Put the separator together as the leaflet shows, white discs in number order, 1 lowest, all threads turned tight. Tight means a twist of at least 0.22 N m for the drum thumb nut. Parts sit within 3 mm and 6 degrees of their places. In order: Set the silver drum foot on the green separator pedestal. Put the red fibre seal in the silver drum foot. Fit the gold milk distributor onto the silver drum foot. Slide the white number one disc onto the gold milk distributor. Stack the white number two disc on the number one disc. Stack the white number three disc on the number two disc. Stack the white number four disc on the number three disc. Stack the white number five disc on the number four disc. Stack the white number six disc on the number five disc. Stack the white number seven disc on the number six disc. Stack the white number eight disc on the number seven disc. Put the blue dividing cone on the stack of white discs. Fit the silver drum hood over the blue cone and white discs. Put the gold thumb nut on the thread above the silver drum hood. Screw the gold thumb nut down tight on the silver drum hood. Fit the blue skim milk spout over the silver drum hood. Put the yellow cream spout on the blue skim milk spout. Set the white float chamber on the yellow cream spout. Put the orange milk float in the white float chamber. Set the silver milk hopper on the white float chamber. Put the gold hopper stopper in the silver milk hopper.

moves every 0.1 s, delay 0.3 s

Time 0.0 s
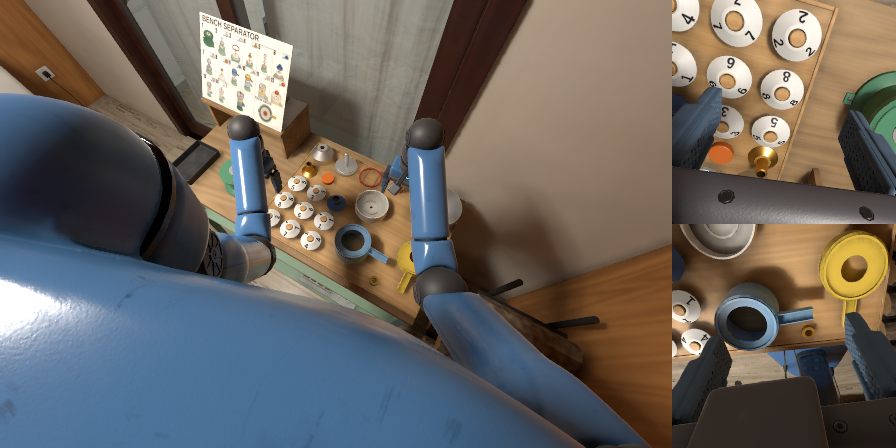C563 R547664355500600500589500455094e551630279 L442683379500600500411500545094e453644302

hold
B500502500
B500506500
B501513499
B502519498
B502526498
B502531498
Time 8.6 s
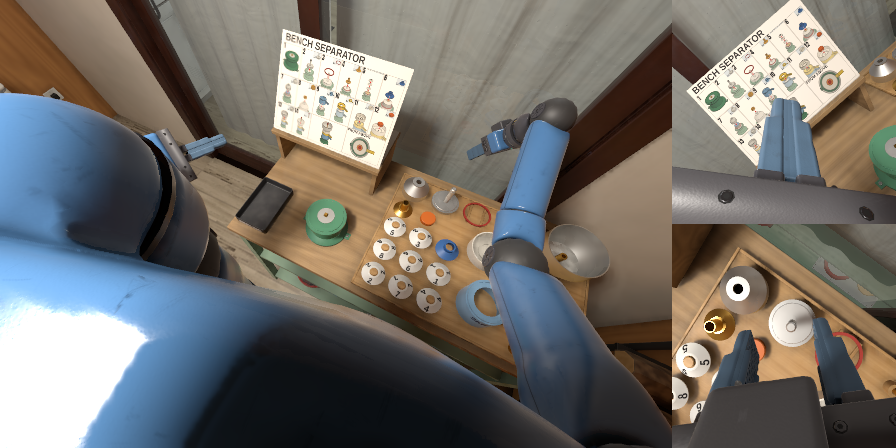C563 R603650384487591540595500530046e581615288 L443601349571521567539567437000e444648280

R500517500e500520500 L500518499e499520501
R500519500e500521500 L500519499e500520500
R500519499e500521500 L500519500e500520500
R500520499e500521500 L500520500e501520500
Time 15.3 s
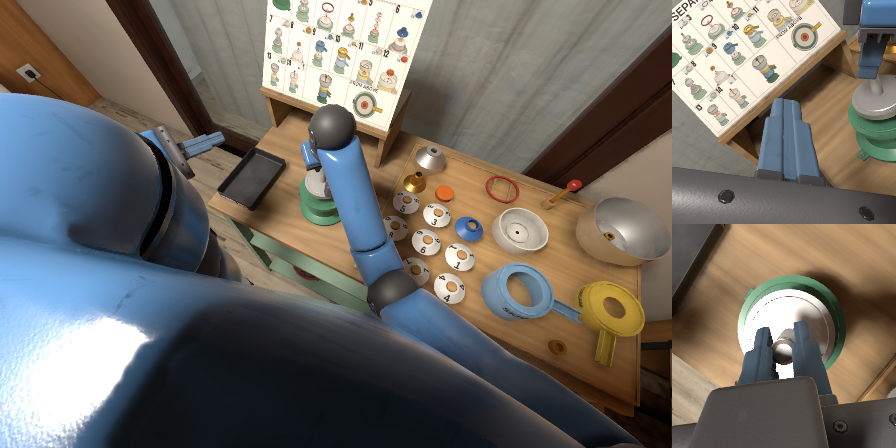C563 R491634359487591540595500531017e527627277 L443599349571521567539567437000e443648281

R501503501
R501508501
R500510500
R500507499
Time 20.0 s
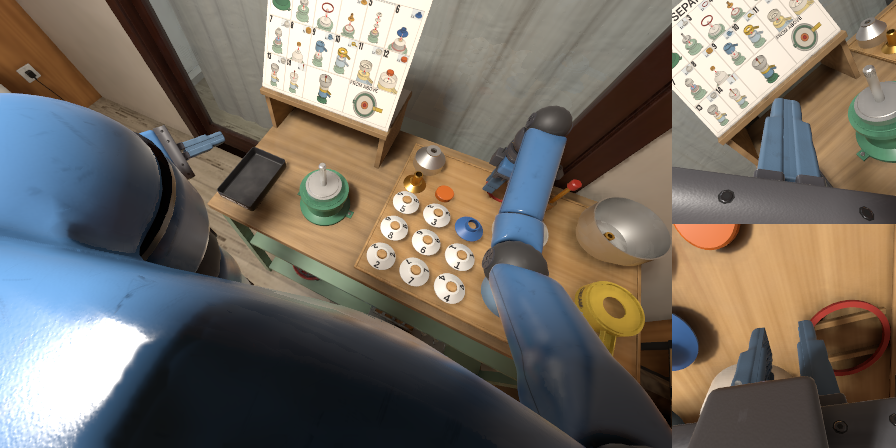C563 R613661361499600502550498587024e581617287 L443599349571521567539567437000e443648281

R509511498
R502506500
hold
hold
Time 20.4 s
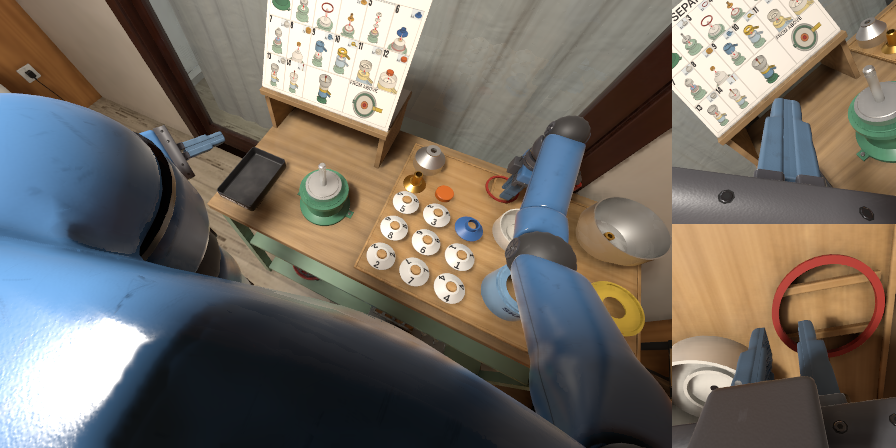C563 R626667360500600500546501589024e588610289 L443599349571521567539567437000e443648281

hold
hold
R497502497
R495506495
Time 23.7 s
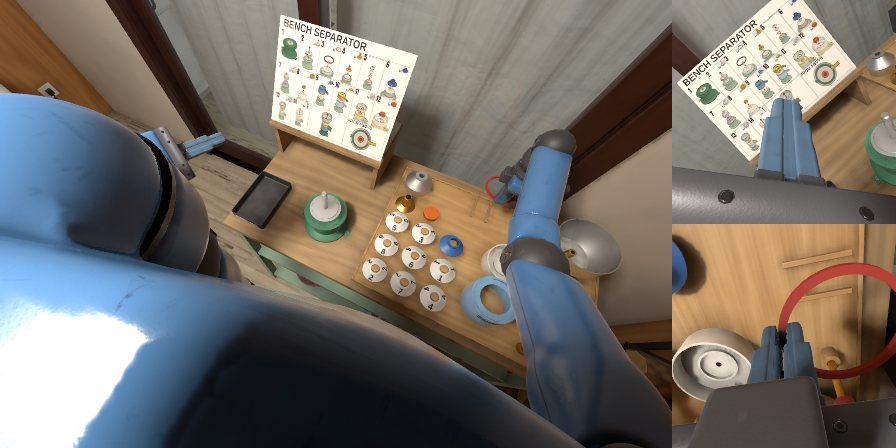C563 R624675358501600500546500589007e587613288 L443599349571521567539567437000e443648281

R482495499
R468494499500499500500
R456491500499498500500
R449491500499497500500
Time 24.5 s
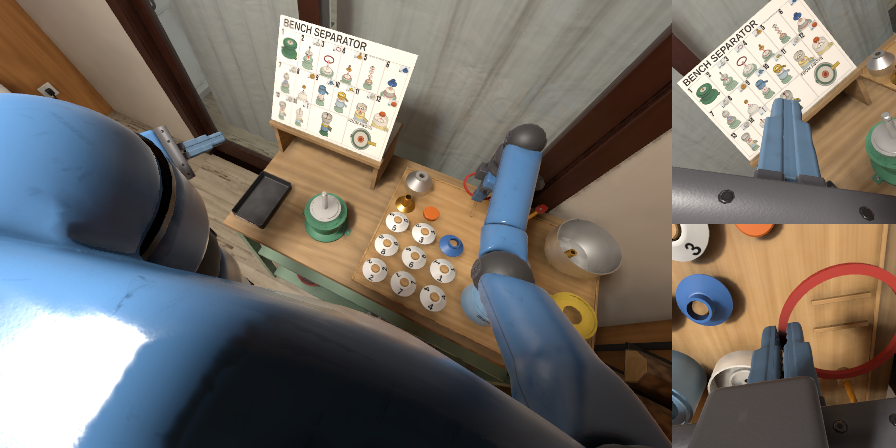C563 R603670358501600500543500590007e577622284 L443599349571521567539567437000e443648281

R447493502500497501500
R447493502500497501500
R447494502500497500500
R447495502500497500500
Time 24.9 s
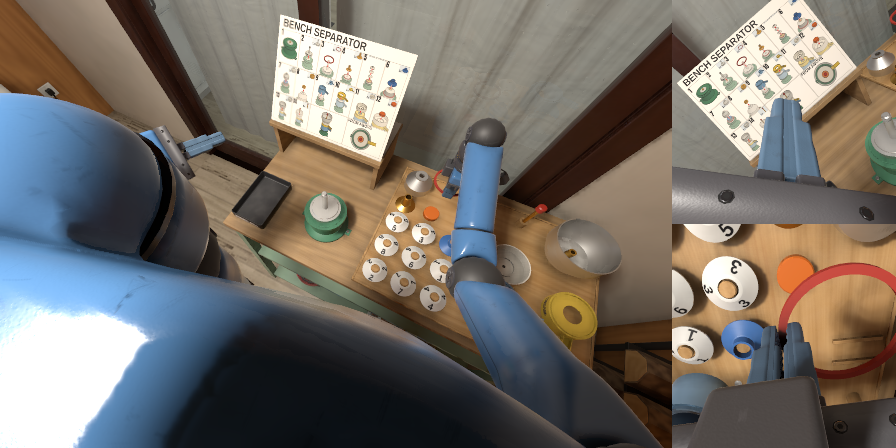C563 R580667360501600500539499592007e566626283 L443599349571521567539567437000e443648281

R447495500500497500500
R448494499501497501500
R448494498501497501500
R448494497500497500500
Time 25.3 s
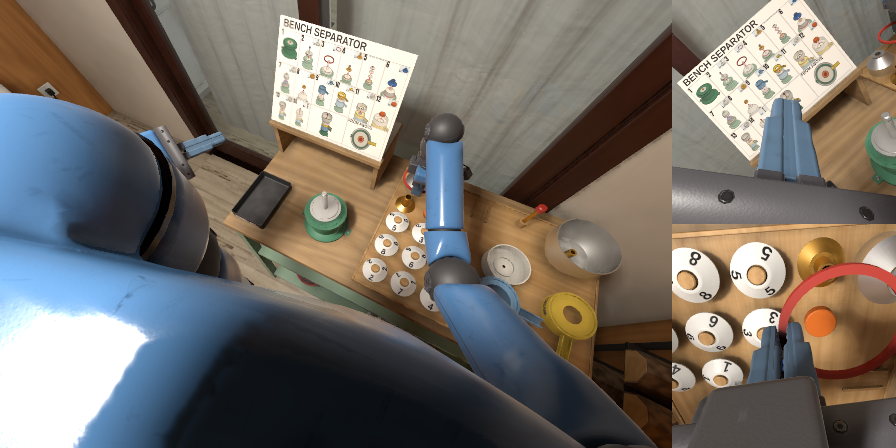C563 R556665360501600500535499594007e556627283 L443599349571521567539567437000e443648281

R447494496499497500500
R447495493499496500500
R448495491500496501500
R449495489500497501500
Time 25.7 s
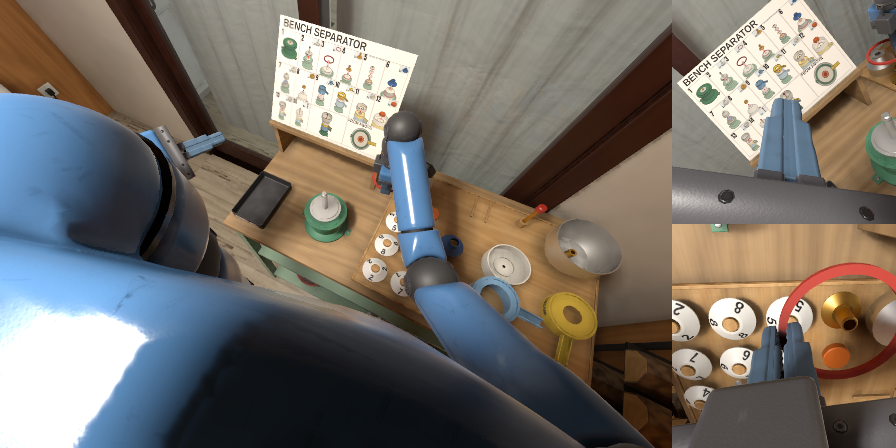C563 R533662360501600501530499595007e545627283 L443599349571521567539567437000e443648281

R449496487500497500500
R451499484500497500500
R454502483499497500500
R463507484 L500500500
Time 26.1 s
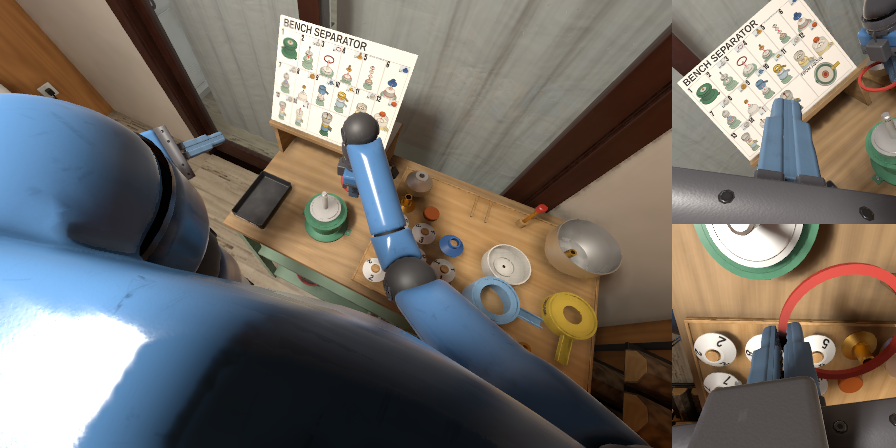C563 R510660355501600500525499597007e535625283 L443599349571521567539567437000e443648281

R473512487500499500500
R485520491
R495526496
R500531499
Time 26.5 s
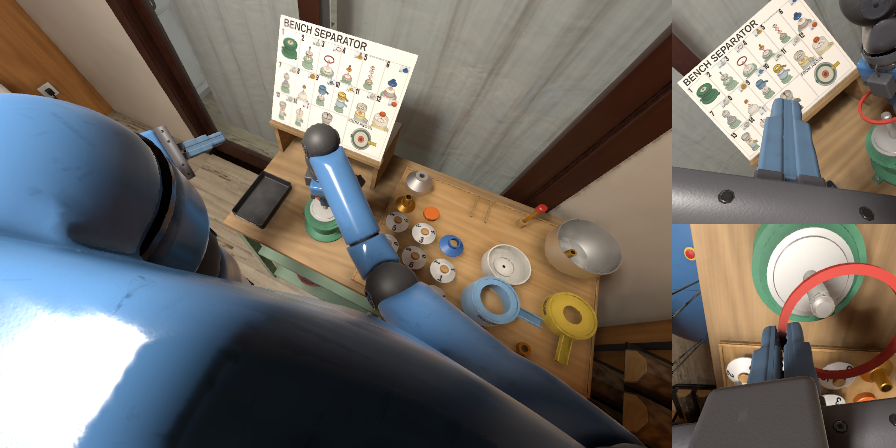C563 R492662348502600500522500598007e526624280 L443599349571521567539567437000e443648281

R500532500
R500524500
R500515500
R501507500
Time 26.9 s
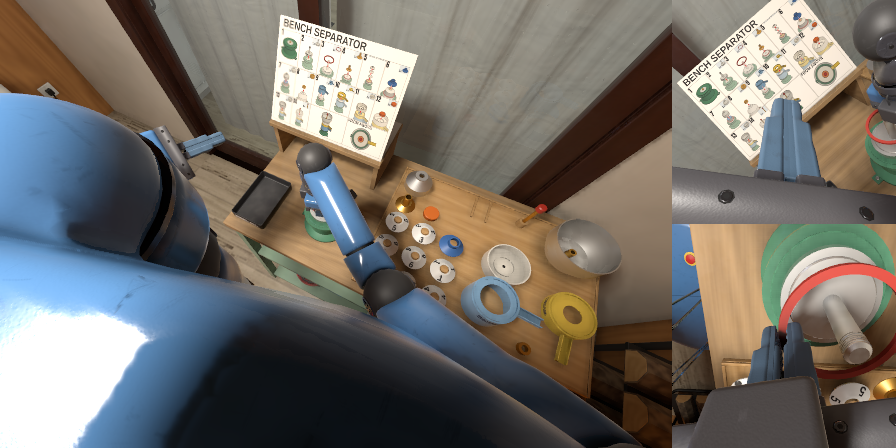C563 R489675347502600499521500598007e525626277 L443599349571521567539567437000e443648281

hold
hold
hold
R499503500499499501500
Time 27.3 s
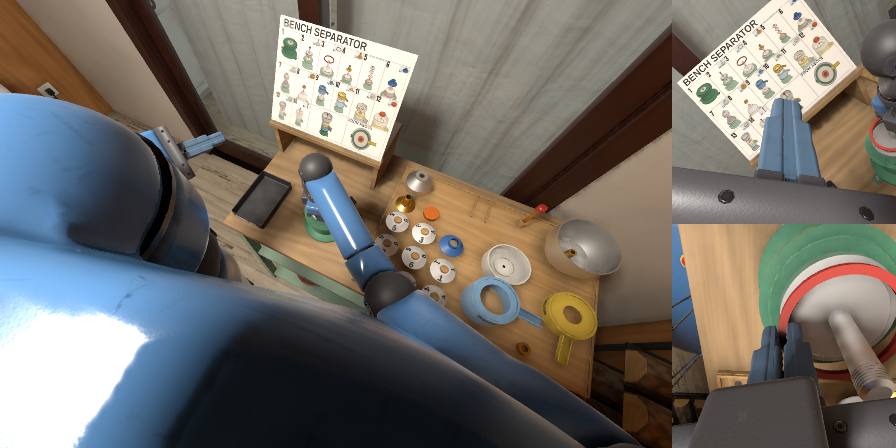C563 R489681347502600500521500598007e525627276 L443599349571521567539567437000e443648281

R499507501
R499508501
R499507500500500500510
R500504500500500500509
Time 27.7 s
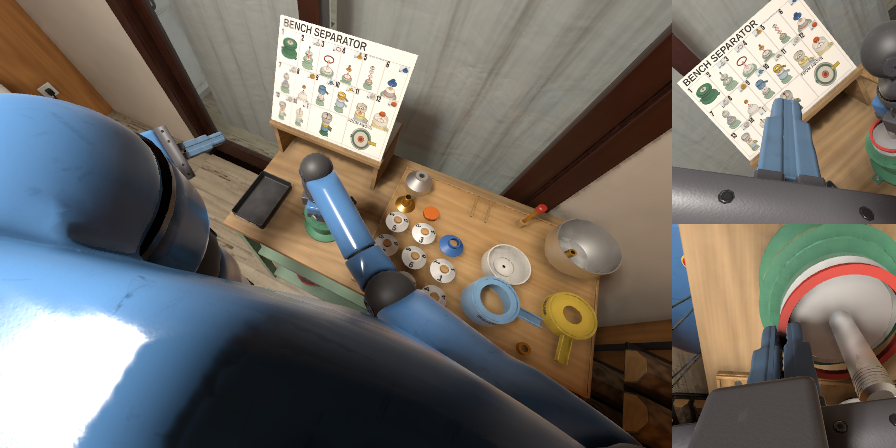C563 R489682347501600499521501598007e525627276 L443599349571521567539567437000e443648281

R500502500
hold
hold
hold
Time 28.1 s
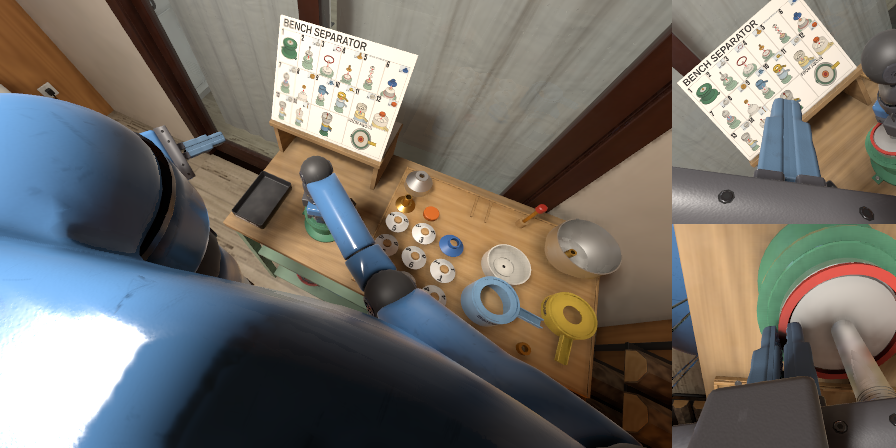C563 R489684347501600499521501598007e525626277 L443599349571521567539567437000e443648281

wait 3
R502495499
R504491499
R512492497
R520496496500500500540
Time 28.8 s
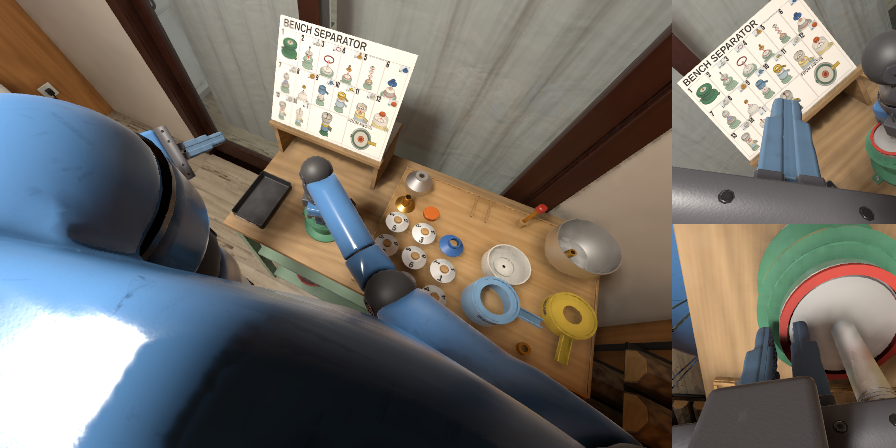C563 R489684347501600499521501598016e525626277 L443599349571521567539567437000e443648281

R520499499500500500540
R515500505500500500540
R510500517500500500540
R507499526500500500540
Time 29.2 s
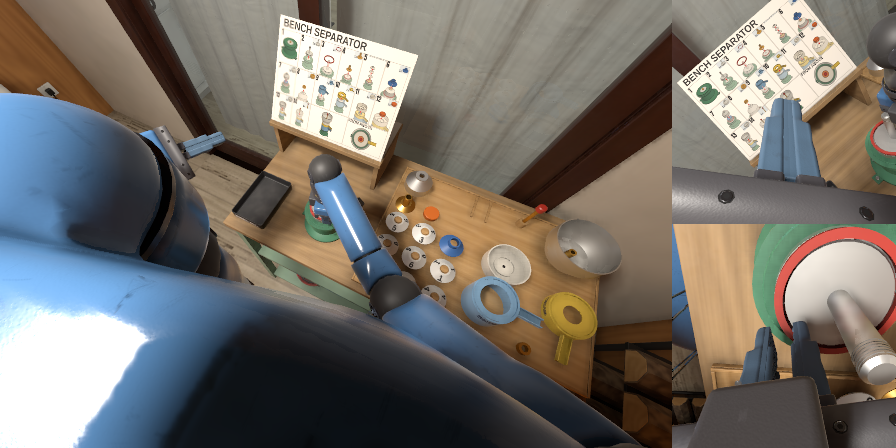C563 R495681346501600499521501598016e528629275 L443599349571521567539567437000e443648281

R505499523500500500540
R503500515500500500534
R502500507
hold
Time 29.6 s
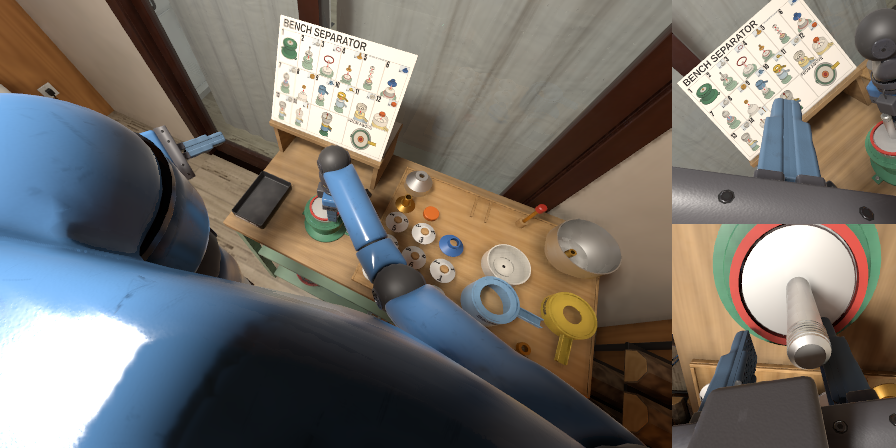C563 R499681354501600499521501598056e530626280 L443599349571521567539567437000e443648281

hold
hold
hold
hold
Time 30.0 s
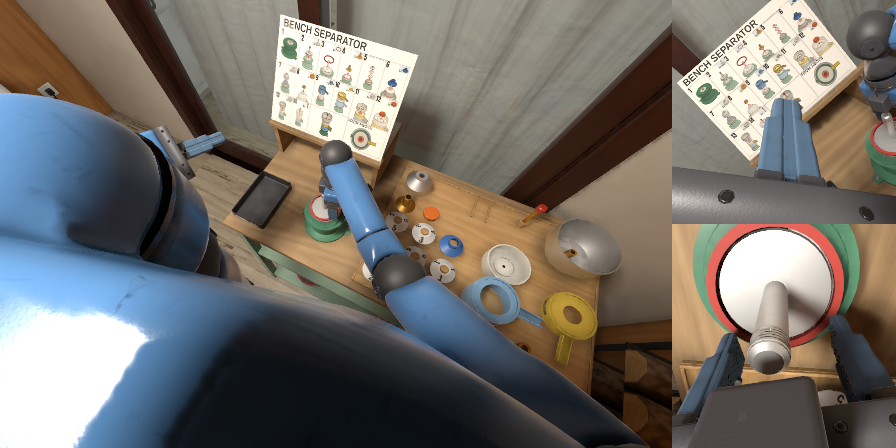C563 R500682357500600499521501598079e529623283 L443599349571521567539567437000e443648281

hold
hold
R495500500
R489500502
R483499504
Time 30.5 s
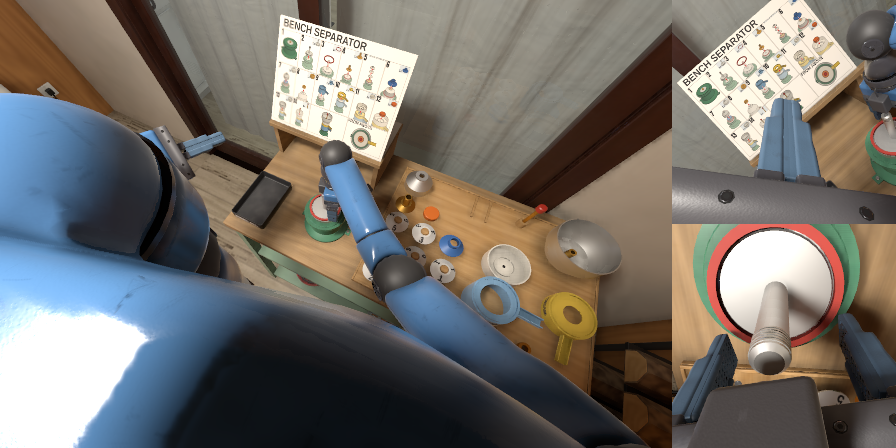C563 R500682356501600499521501598084e529623283 L443599349571521567539567437000e443648281

R482499504
R486502502
R492504501
R496506501
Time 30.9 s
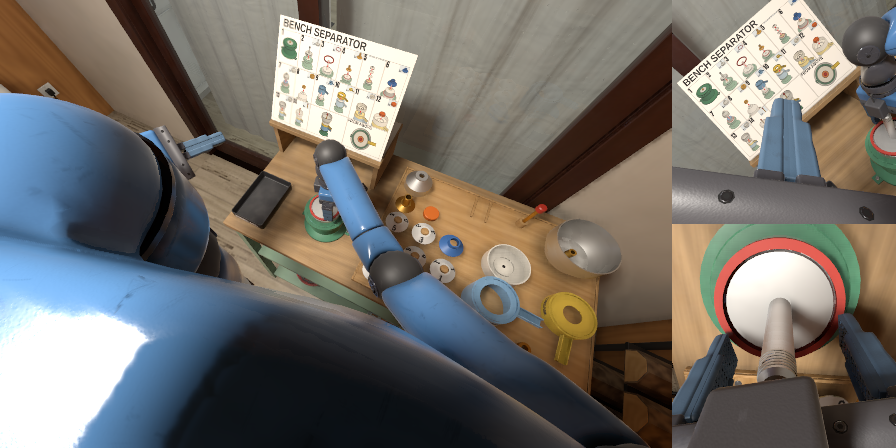C563 R495682357501600499521501598084e527620285 L443599349571521567539567437000e443648281

R499507500
R500505500
hold
hold
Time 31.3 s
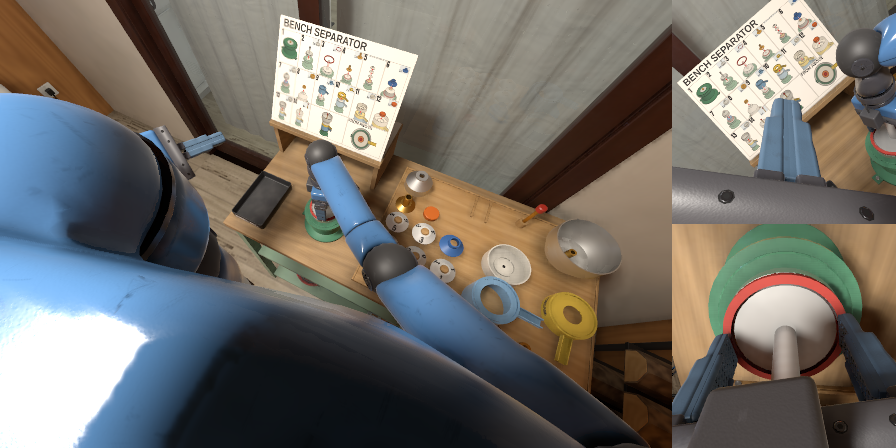C563 R491683358501600499521501598084e524617287 L443599349571521567539567437000e443648281

hold
R501495500500500500464
R501487500
R505482499500501500500
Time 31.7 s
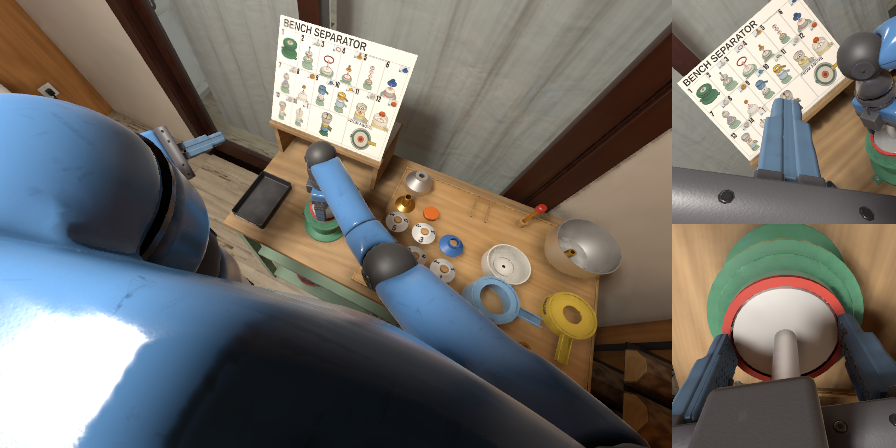C563 R491684359501600499521501598084e524616287 L443599349571521567539567437000e443648281

R512483497501503500500
R524491496503508501500
R535499496504512502500
R542506499505515502500
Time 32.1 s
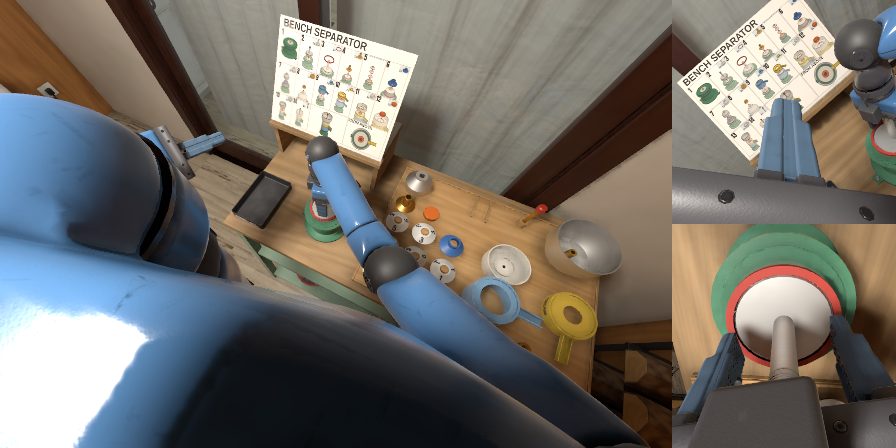C563 R493679358500600499522500598064e525618286 L443599349571521567539567437000e443648281

R545510502506518503500
R545511505507518504500
R545510507507518504500
R543508509506518504500
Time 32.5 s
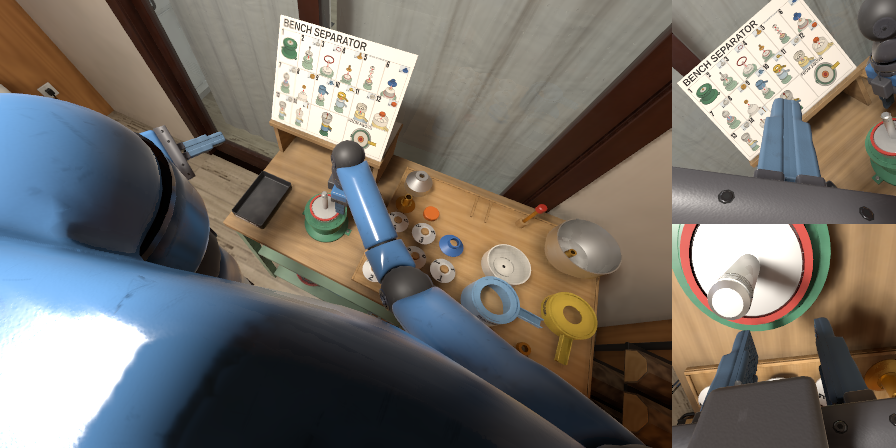C563 R508679357498600507540495591048e533628279 L443599349571521567539567437000e443648281

R542507511506518505500
R542506514506518505500
R541504516506518506500
R540504516505518506500
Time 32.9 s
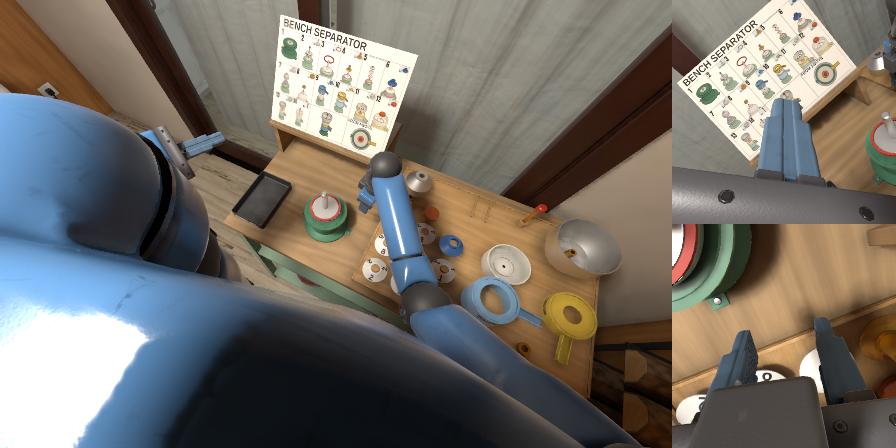C563 R528683361495598517564490576048e544634273 L443599349571521567539567437000e443648281

R539503517505518506500
R537503518505518507500
R535505518504517507500
R530509516503513506500
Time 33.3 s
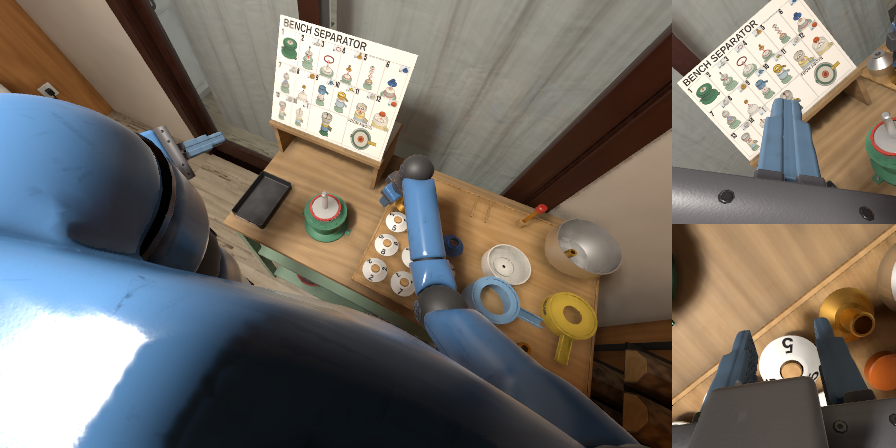C563 R543685367492596526582491557048e551636272 L443599349571521567539567437000e443648281

R523512513502509505500
R513513507501505503500
R505510503
R501506500500501500500
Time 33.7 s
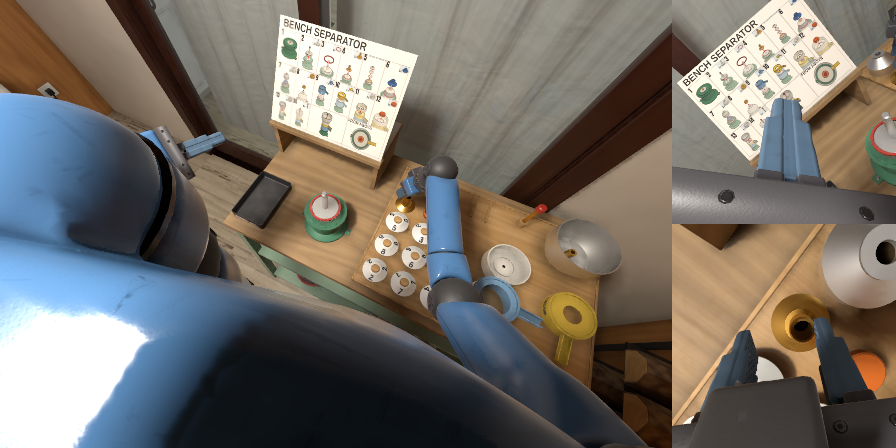C563 R560689375489593534594498534048e558633275 L443599349571521567539567437000e443648281

hold
R500500499
hold
R500501500
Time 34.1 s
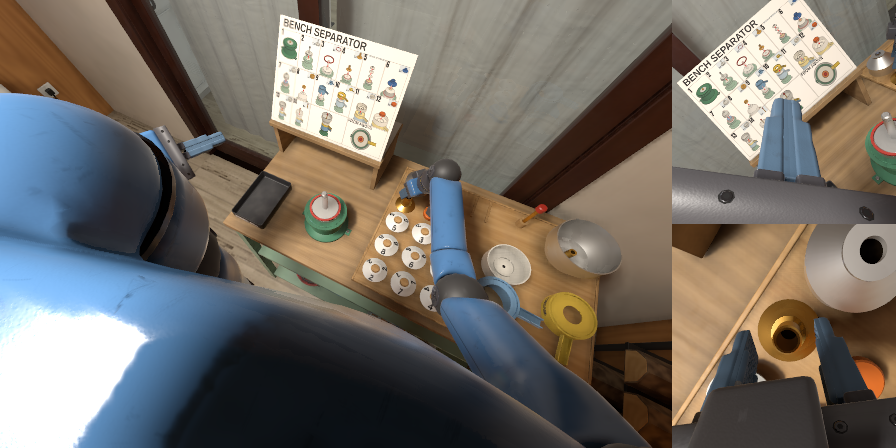C563 R562692376489593535595500530048e560632276 L443599349571521567539567437000e443648281

R500503501
R500505501
R500508501
R500511500
R500515500
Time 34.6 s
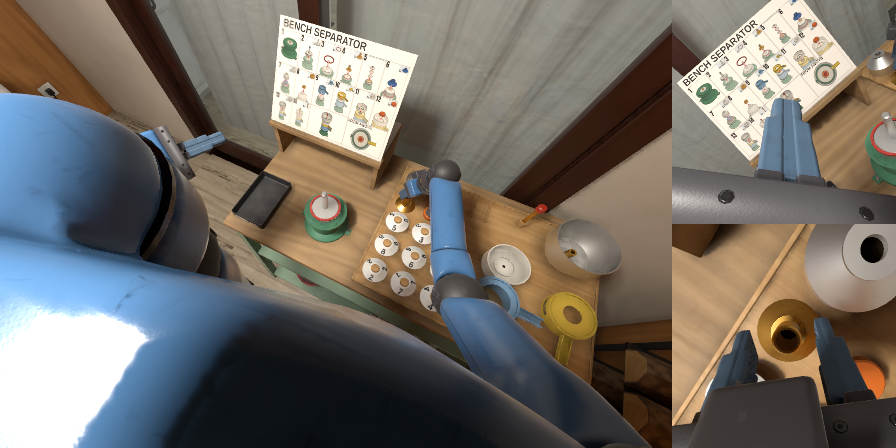C563 R562693376489593535595500530048e560632277 L443599349571521567539567437000e443648281

R501518500
R501516500
R500512500501500499460
R500507500501500499460
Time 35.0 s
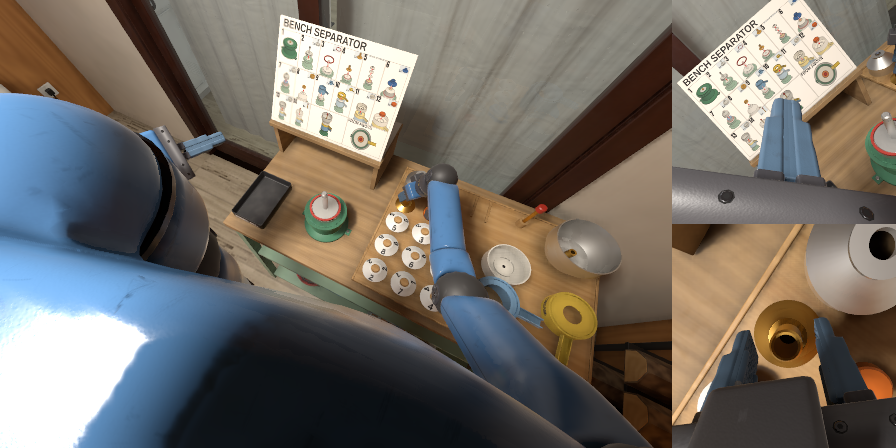C563 R562698377489593535595500530048e560631278 L443599349571521567539567437000e443648281

R500504499500500500460
hold
R500500500500500500460
R500499500500500500472
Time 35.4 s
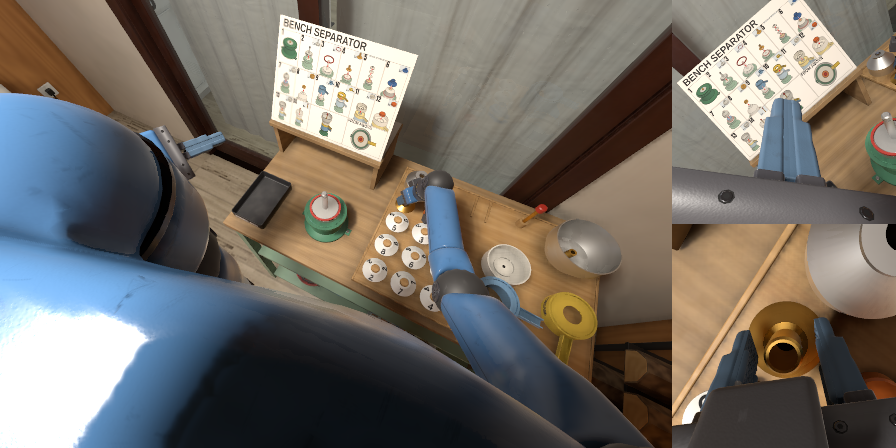C563 R562704377489593536595499530048e560631278 L443599349571521567539567437000e443648281

hold
R500500500
hold
hold
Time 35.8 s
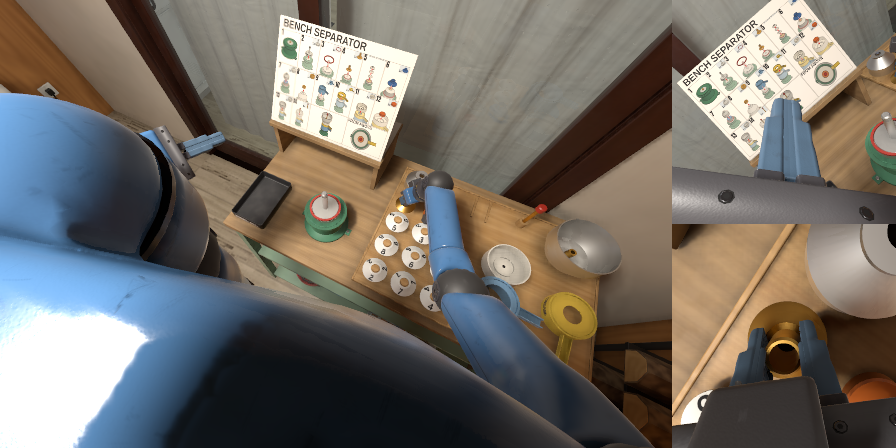C563 R563704377489593536595500530026e560630279 L443599349571521567539567437000e443648281

hold
R500492500
R499482499
R494472495
R487466489
R476464483
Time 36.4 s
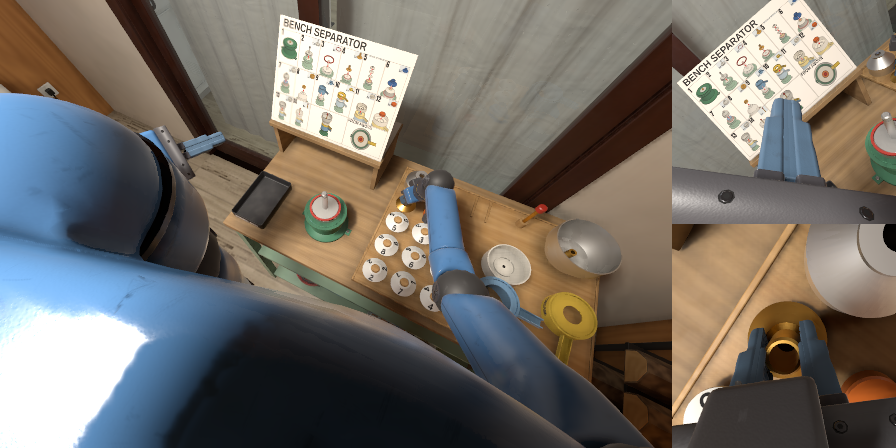C563 R563702377489593536595499530026e560631278 L443599349571521567539567437000e443648281

R466465481
R459468482
R456471485
R454472489
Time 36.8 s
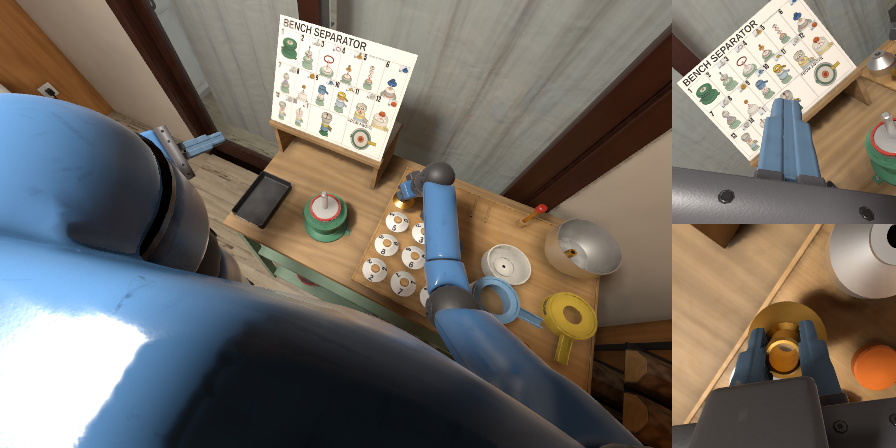C563 R555687371489593536595499530026e557636272 L443599349571521567539567437000e443648281

R452473492
R452473494
R453472495
R453471496
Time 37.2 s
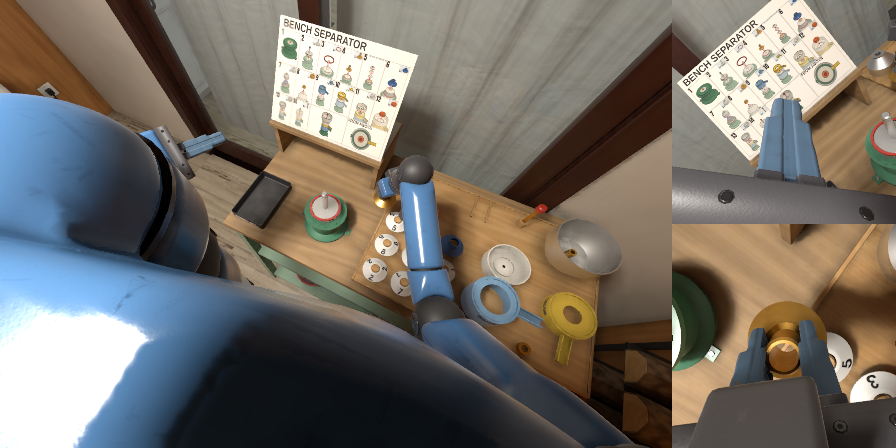C563 R536674365490593536595499530026e550639267 L443599349571521567539567437000e443648281

R452472497
R453473497
R454474495500499500500
R460480494
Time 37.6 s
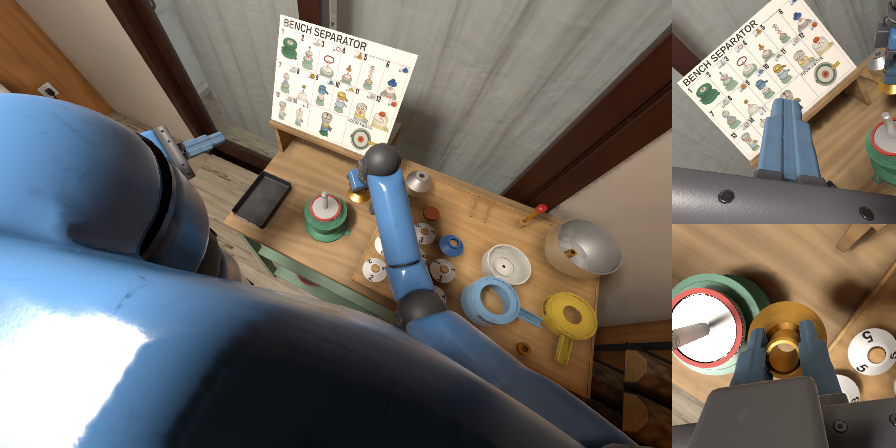C563 R515662363490593536595499530026e542636269 L443599349571521567539567437000e443648281

R467488494
R477500495
R487509496
R494514497
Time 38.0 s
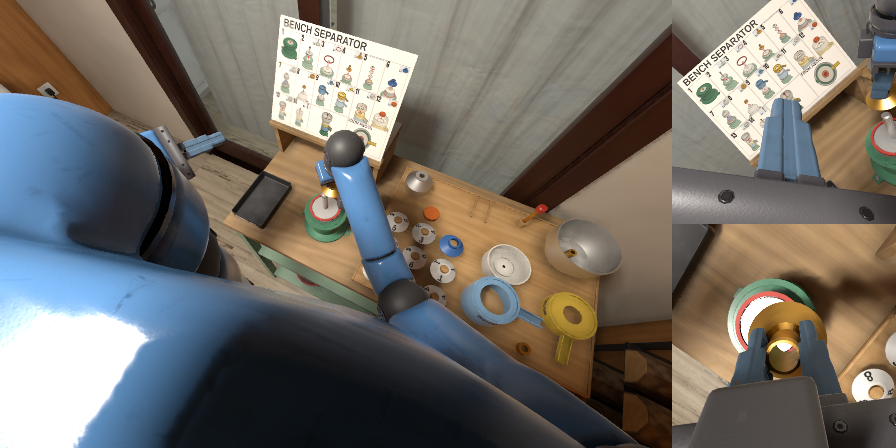C563 R496653361490593536595499531026e532632273 L443599349571521567539567437000e443648281

R499513499
R500507500
hold
hold
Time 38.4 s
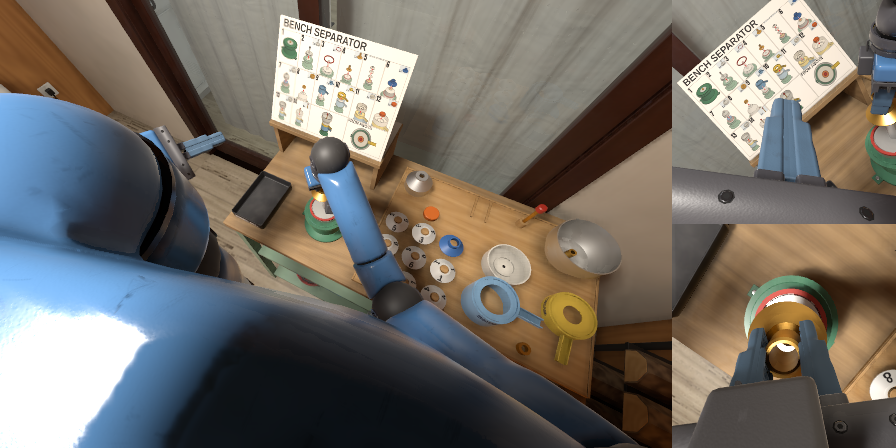C563 R491657360489593536595499531026e529631272 L443599349571521567539567437000e443648281

hold
R501501500
R502503501500501500500
R502508500
R501514500
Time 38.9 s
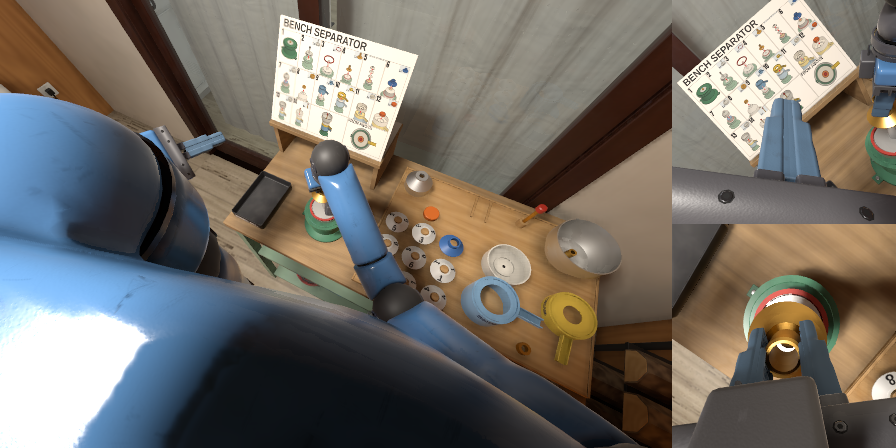C563 R491658360489593536595499531026e530632272 L443599349571521567539567437000e443648281

R500520499
R500524500
R500527500
R500526500
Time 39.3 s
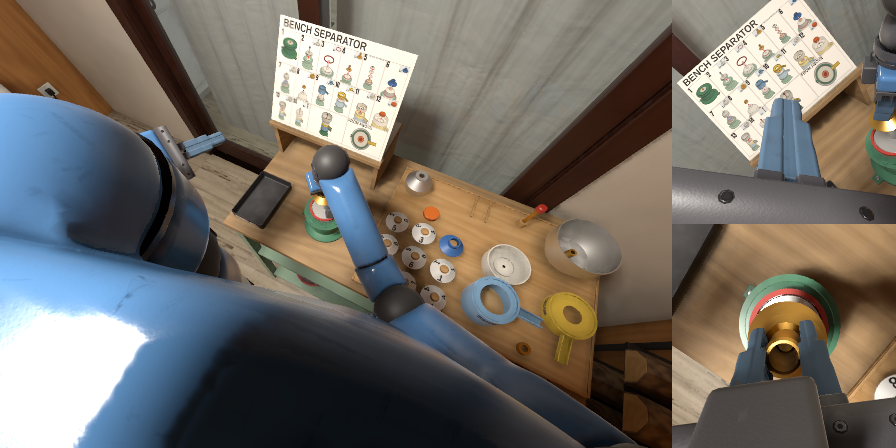C563 R491663360490593536595499530026e530633271 L443599349571521567539567437000e443648281

R500523499
R500519499
R500512499
R500505500
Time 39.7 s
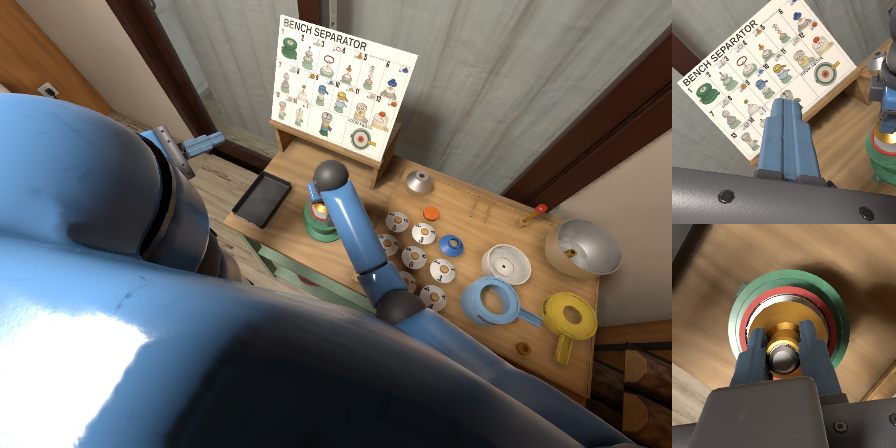C563 R491673360490593536595499530026e531634269 L443599349571521567539567437000e443648281

R500501500
hold
hold
R500500500500500500516
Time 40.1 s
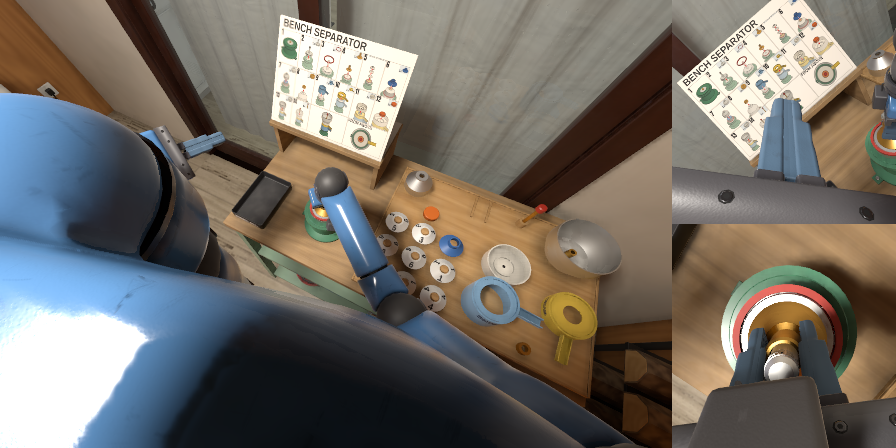C563 R491679360489593536595499530026e532635268 L443599349571521567539567437000e443648281

hold
hold
hold
hold
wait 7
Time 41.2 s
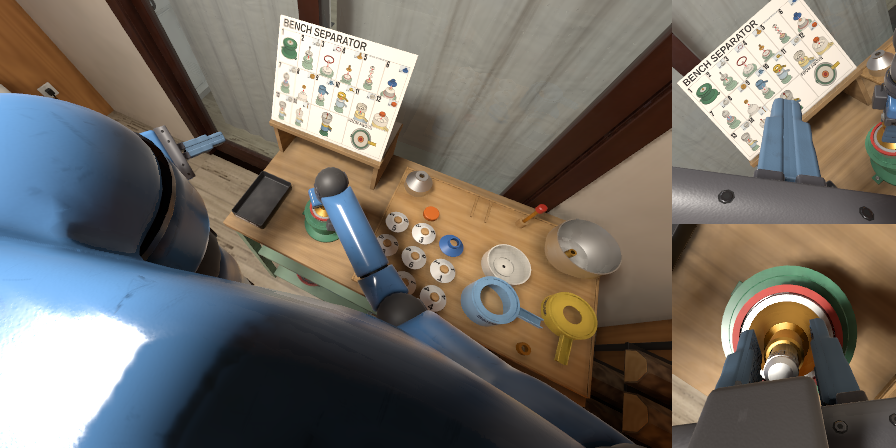C563 R491679360489593536595499530042e532635268 L443599349571521567539567437000e443648281

R500491500
R500480499500500500540
R501466499500500500540
R503457497499500500540
R507460492498500500540
R513470485497500499534
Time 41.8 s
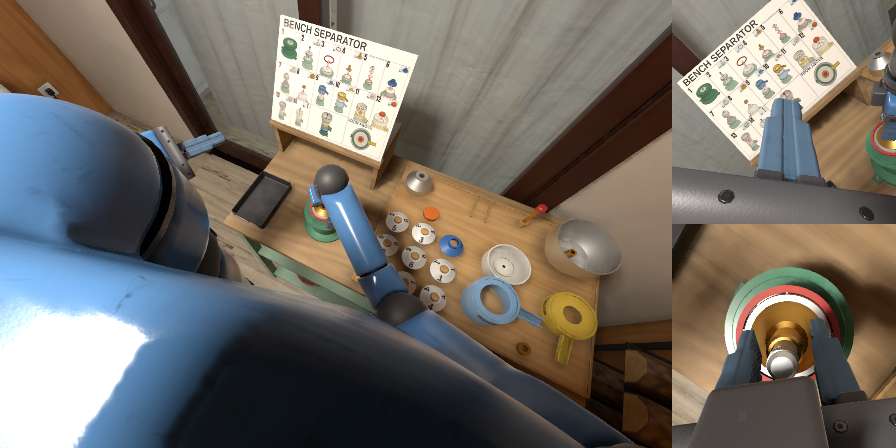C563 R491675360489593536595499530042e531635268 L443599349571521567539567437000e443648281

R523482477496500499500
R532493471495500498500
R540504468494500498500
R544511468494500498500
